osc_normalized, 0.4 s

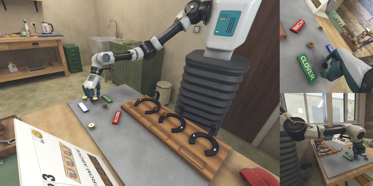R 501 -512 25, 0 0 -100, 96 27 0, 23, tips 15 20 124, 16 72 125, 7 44 74, -10 41 66, -21 39 60. Base. Camera 910 48 447, -73 -46 -50, -55 83 5

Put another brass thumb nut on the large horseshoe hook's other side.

[0.000, 0.000, 0.000, 0.000, 0.000, 0.000, 0.74, 0.000, 0.046, 0.005, -0.008, -0.060, 0.001, 0.000, 0.000, 0.000, 0.000, 0.000, 0.000, 0.000, 0.000, 0.000, 0.000, 0.000, 0.000]
